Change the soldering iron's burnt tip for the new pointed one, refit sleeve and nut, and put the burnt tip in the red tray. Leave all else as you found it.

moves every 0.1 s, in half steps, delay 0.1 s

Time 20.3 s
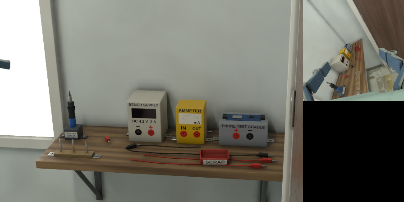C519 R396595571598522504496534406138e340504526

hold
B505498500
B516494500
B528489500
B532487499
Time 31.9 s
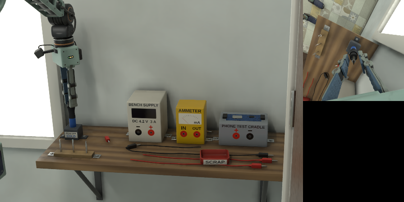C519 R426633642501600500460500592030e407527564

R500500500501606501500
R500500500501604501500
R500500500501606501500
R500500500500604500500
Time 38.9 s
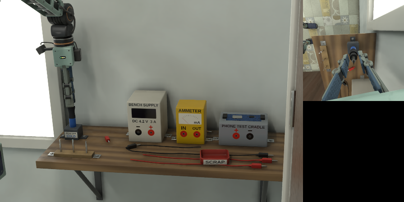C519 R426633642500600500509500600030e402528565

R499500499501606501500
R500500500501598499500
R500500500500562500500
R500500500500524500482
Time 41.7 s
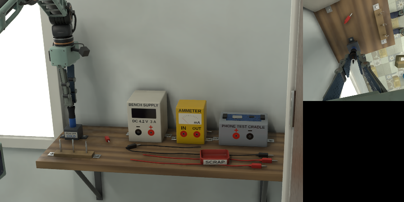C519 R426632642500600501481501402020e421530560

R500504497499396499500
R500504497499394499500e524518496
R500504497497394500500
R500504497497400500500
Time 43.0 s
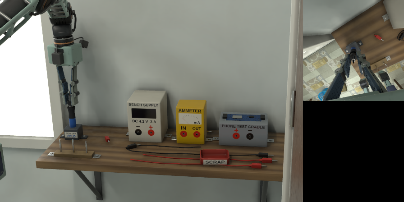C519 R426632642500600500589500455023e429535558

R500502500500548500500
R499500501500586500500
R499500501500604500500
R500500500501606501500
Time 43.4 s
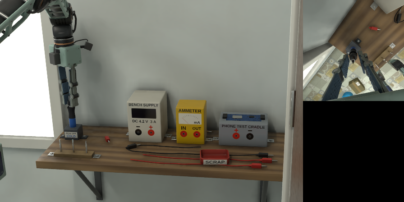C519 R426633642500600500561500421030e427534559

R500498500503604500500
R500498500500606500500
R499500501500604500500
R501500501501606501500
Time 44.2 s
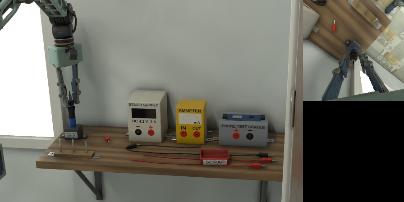C519 R426633642500600500419500441030e418530561

R500498500503604500500
R500500500501604501500
R500500500501606501500
R500500500501606501500
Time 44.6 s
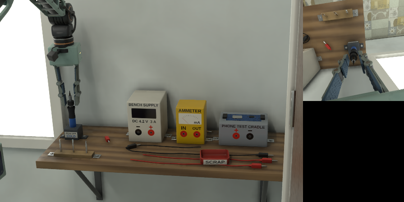C519 R426633642500600500401500516030e413528562

R500498500501606501500
R501500501500606500500
R500500500500606500500
R497500500501606501500
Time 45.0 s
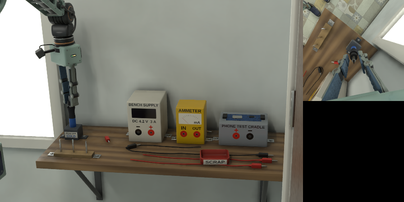C519 R426633642500600500443500582030e407527564

R500498500503606500500
R500500500503604500500
R500500500501604501500
R500500500501606501500
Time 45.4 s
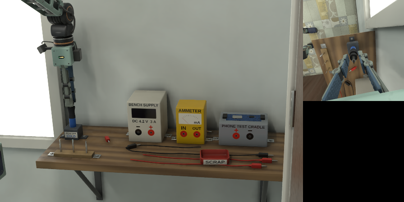C519 R426633642500600500518500598030e402527565

R500500500500606500500
R499500499500598500500
R500500500500564500500
R500500500500524500482
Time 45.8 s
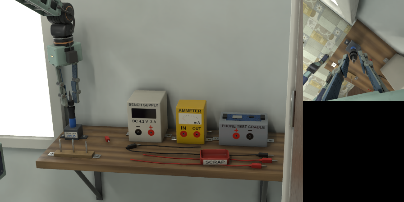C519 R426632642500600500580500560030e396528567

R500500500501508499500
R500500500501496499500
R500500500500456500500
R500500500497416500500
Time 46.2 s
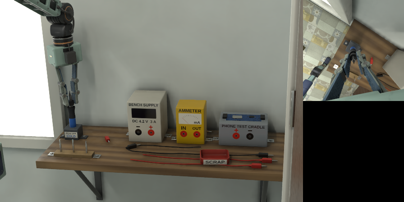C519 R426632642501600500580499560020e395528567

R500500500497398500500e533496491
R500500500499392499500
R501500499499394501500
R500500500497394500500
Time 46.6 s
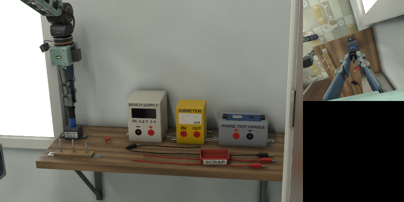C519 R426632642501600500517500599020e401527565

R500502500497392500500
R500502500497394500500
R500502500497394500500
R500502500499394499500
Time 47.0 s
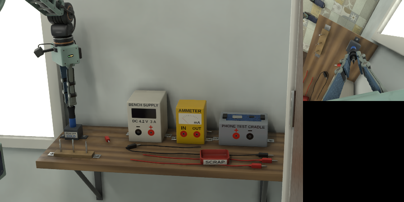C519 R426632642500600500440500580020e406527564

R501502499499396499500
R500502500497394500500
R500502500497392500500
R500502500499392499500
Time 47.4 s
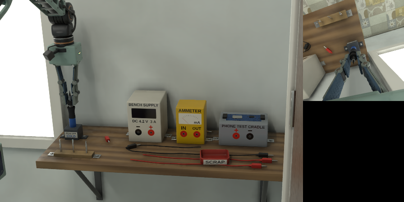C519 R426632642500600500401500512020e412528562

R500502500499394499500
R500502500499394499500
R499502499499392499500
R499504499499394499500
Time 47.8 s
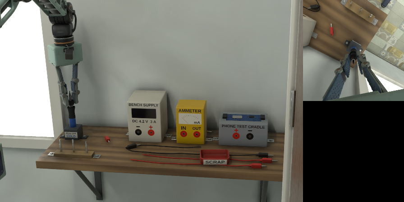C519 R426632642500600500423500437020e417529561

R499504499499394499500
R500504497499392499500
R500504497499394499500
R500504497499392499500
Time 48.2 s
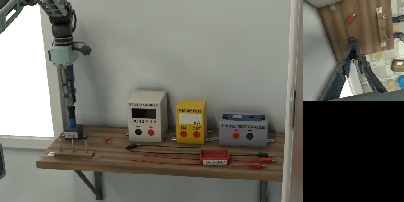C519 R426632642500600500492501400020e421530560

R500504497497394500500e526518495
R500504497497394500500
R500504497497394500500
R500504497499402499500
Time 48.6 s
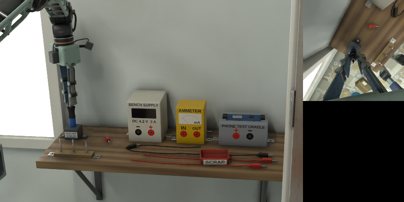C519 R426632642500600501566500425020e426533559

R500504497499438499500
R500504497497476500500
hold
hold
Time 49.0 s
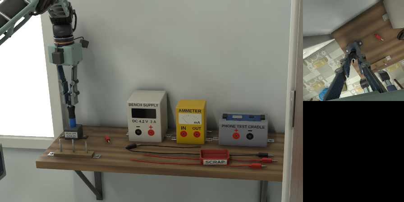C519 R426632642500600501589500455020e429535558

R500504497499504499510
R500504497499512499500
R500502500500548500500
R499500501501586501500
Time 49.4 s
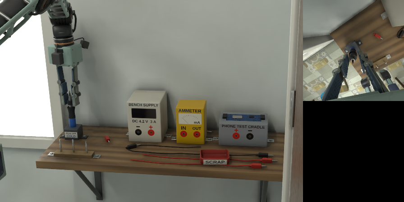C519 R426632642501600500585499448030e428535558

R499500501501604501500
R500500500500604500500
R500498500500606500500
R500498500501606501500e486490503
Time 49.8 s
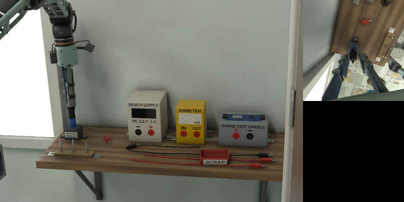C519 R426632642500600500525500403030e424532559

R500498500503604500500
R501500499500606500500
R499500501501604501500
R501500501501606501500
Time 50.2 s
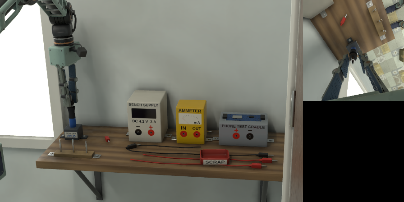C519 R426632642500600500448500414030e420530560

R500500500500604500500
R500500500500604500500
R500500500503606500500
R500498500503604500500
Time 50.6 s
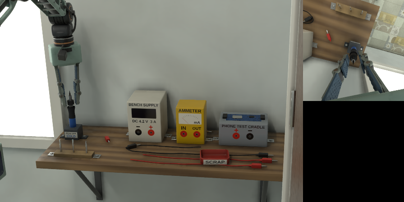C519 R426632642500600500403500477030e415529562

R499498499501604501500
R499500501501606501500
R501500501501606501500
R501500501501606501500
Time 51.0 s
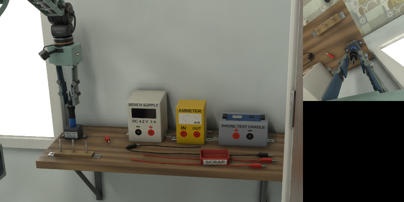C519 R426632642500600500416500554030e410527563

R500500500501604501500
R499500499500604500500
R500498500500604500500e480500505
R500500500503604500500
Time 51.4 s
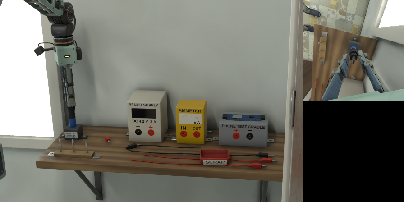C519 R426632642500600500479500598030e404527564

R500500500503606500500
R500500500501604501500
R500500500501604501500
R500500500501598501500
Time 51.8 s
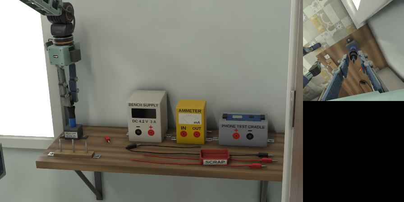C519 R426632642500600500555500583030e400527566

R499500499500562500500
R500500500500526500482
R500502500500508500500
R500500500
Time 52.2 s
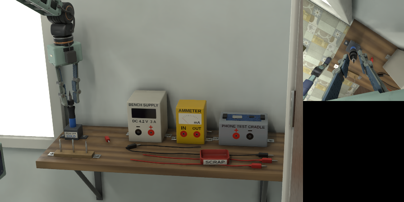C519 R426632642500600500583500555026e396528567

R500498500
R500494500500494500500
R500494500500456500500
R500494500499416499500
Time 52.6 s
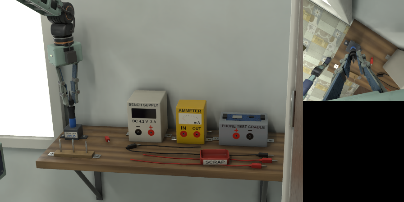C519 R426632642500600500581500559020e396528567

R500494500499396499500
R500494500499394499500
R500494500499394499500
R500496500497394500500
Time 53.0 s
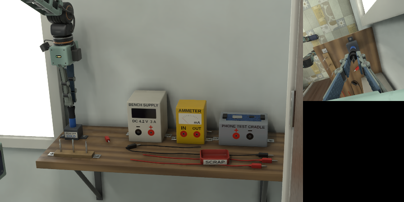C519 R426632642501600500517500599020e400527565

R500496500497394500500
R500496500499394501500
R499496499499394501500
R499496499499394499500
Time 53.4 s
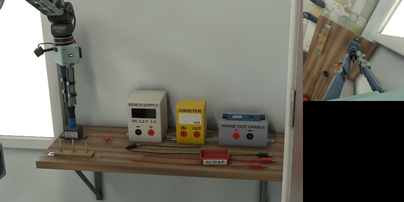C519 R426632642500600500440500580020e406527564

R499496499499394499500
R499496499497392500500
R500496497497394500500e531506492
R500498497499394499500
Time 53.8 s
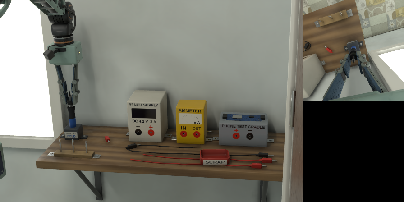C519 R426632642500600500401500512020e411527562

R500498497499396499500
R500498497499394499500
R500498497499394499500
R500498497499394499500
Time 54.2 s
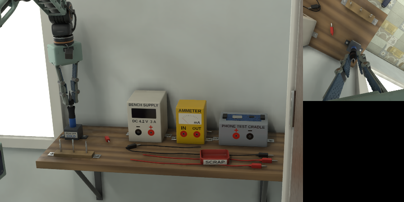C519 R426631642500600500429500429020e418529560

R500498497499394499500
R500498497499394499500
R500498497499394499500
R500498497499394499500
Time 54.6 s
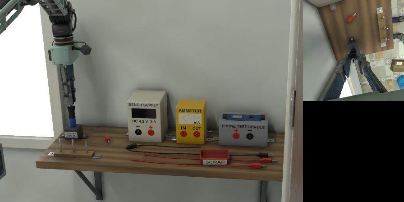C519 R426631642500600501491501400020e422530560

R500500497499392499500
R500502500499394499500
R500502500497394500500
R500500500497402500490e523520495
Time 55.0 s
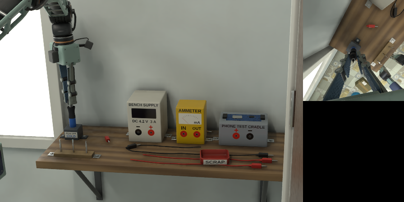C519 R426631642501600500566500425020e426532559

R499500499500438500500
R499502499500478500500
hold
R500500500
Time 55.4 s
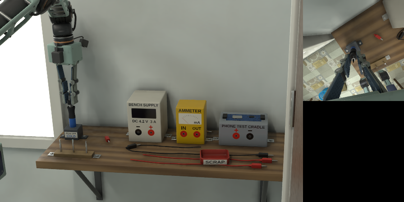C519 R426631642500600500589500455020e429535558

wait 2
R500504500
R501506499500500500510
R501506499500502500500
R500504500500512500500
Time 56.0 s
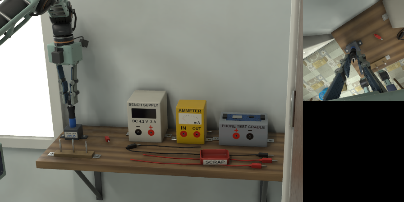C519 R426631642500600500589500455023e429535558

R499500501500548500500
R499498501503584500500
R499498501503602500500
R501498499501606501500
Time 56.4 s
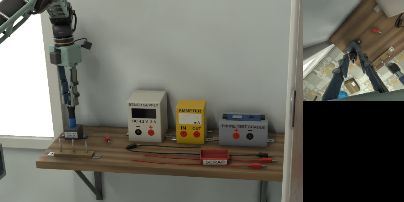C519 R426632642500600500569500427030e427534559

R501498501501606501500
R500500500500606500500
R500500500500606500500
R500500500501604501500
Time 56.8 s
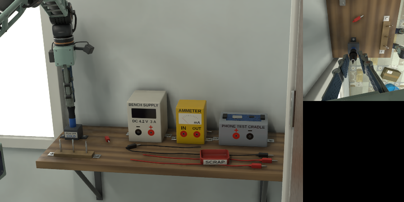C519 R426632642501600500486500401030e421530560

R500500500501604501500
R500500500501606501500
R499498501501606501500
R500498500500606500500
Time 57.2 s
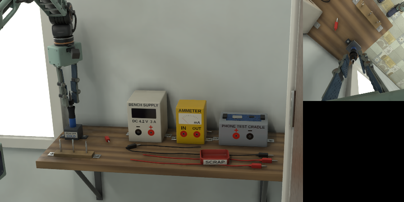C519 R426632642500600500426500433030e418529561

R500500500500604500500
R500500500501604501500
R500500500501606501500
R500500500500606500500e482498504
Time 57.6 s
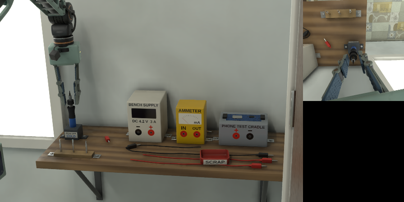C519 R426632642500600500400500506030e412528562

R499500501500604500500
R500500500503606500500
R500500500503606500500
R500498500501606501500
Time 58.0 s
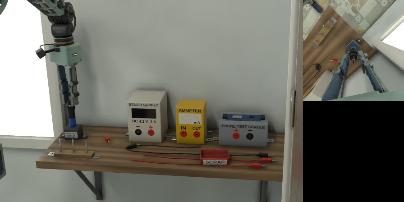C519 R426632642500600500435500576030e408527564

R500498500501606501500
R500500500501606501500
R500500500503604500500
R500500500501604499500
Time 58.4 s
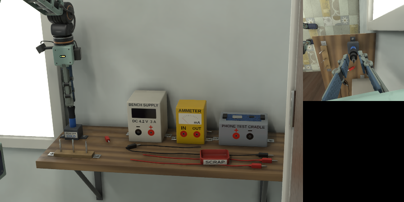C519 R426632642500600500509500600030e402527565

R500500500501604501500
R500500500501598501500
R501500499500562500500
R500500500500524500482
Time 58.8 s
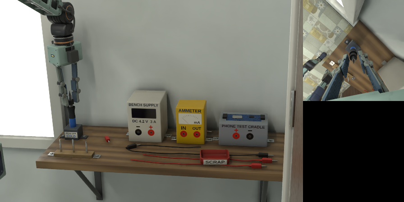C519 R426632642500600500577500564030e397528566

R500500500500508500500
R500500500500504500500
R499498501
R500496500500492500500
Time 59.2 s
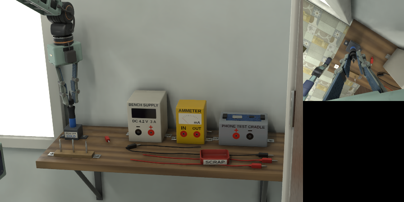C519 R426632642500600500584500554020e396528567

R500496500500456500500
R500498500499416499500
R501500499499396499500
R500500500497394500500
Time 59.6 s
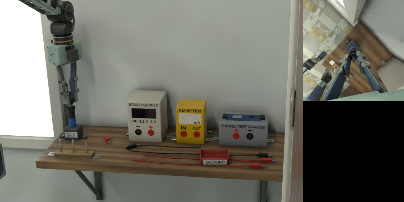C519 R426631642501600500562500579020e398527566

R500500500497394500500
R500500500499394499500
R501500499500394500500
R500498500497394500500
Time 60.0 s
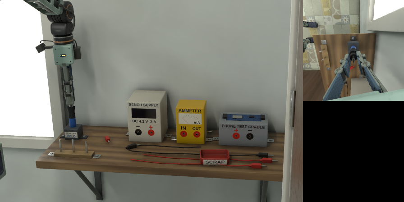C519 R426631642501600500487500599020e403527565

R500500500497392500500
R500502500499392499500
R500500500499394499500
R500500500499394499500
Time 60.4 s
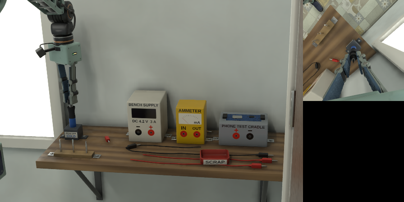C519 R426631642501600500419500559020e408527563

R500500500499394501500e533506491
R500500500499394501500
R501500499499392499500
R499500499499392499500
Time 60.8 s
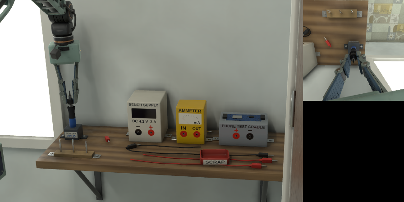C519 R426631642500600500401500483020e414528562

R499502499499392499500
R500502500499396499500
R500500500497394500500
R500500500499394501500
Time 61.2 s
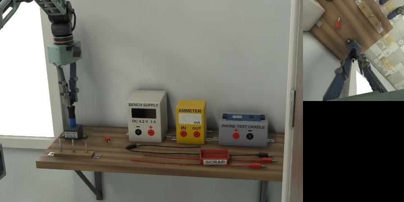C519 R426631642501600500445501417020e419529560

R499500499500396500500
R499500499499394499500
R500500500499392499500
R500502500497394500500
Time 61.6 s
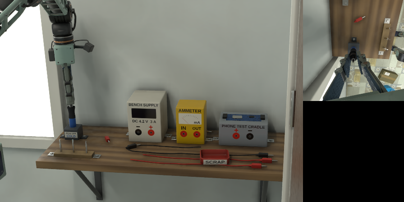C519 R426631642501600500522500402020e423531559

R499500499500396500500e527514493
R499500499500402500500
R500500497497438500500
hold
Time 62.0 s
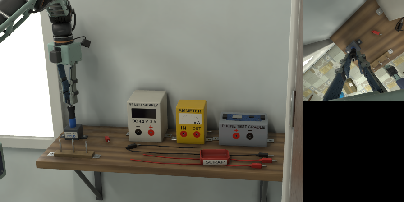C519 R426631642501600501584500446020e428534558

hold
hold
R499506499
R499508499499500501510
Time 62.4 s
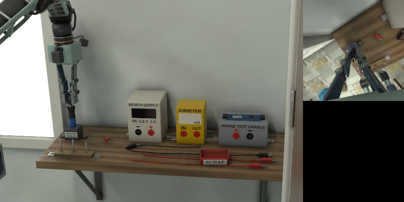C519 R426631642501600501589499455020e429534558

R499508499500502500500
R500504500500510500500
R501498501501546501500
R501498501501586501500
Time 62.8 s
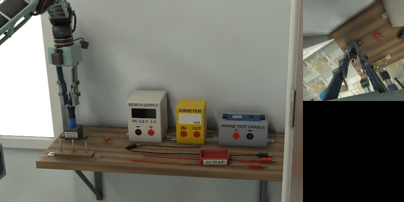C519 R426632642501600500588499452030e429535558

R500500500500604500500
R499500501500604500500
R499498501503606500500
R500498500503606500500
